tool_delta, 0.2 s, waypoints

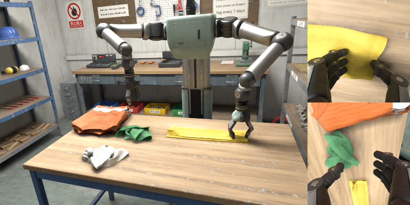R -167 464 1379, 0 100 0, 33 0 94, 65, tips 0 -42 145, 23 40 146, 0 40 146, -23 40 146. L 418 627 1155, -2 100 0, 96 2 -28, 49, tips 0 35 145, 23 -32 146, 0 -32 146, -23 -33 147. Base. Camera 1449, -3 33 94, 100 8 0

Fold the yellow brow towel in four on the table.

R500500500498501500499t500501500i500500500m500500500r500500500 L500501505500500500483t500488497i500506499m500506499r500505499 B500500500
